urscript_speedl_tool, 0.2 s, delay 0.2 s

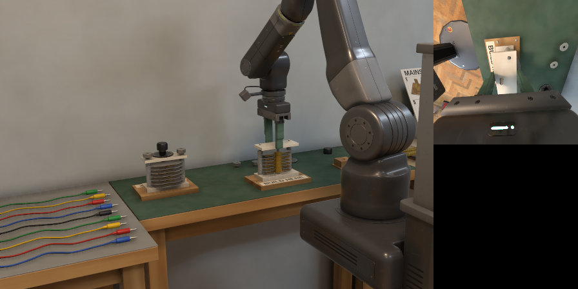R 153 376 1485, 1 100 0, -40 0 91, 47. Base. Camera 494, -1 25 97, 100 3 0

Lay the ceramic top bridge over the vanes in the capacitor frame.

speedl(in_tool([0.003, 0.000, 0.002, 0.00, 0.00, 0.00]), a=5)
rq_move(168)
set_base([0.000, 0.000, 0.00])
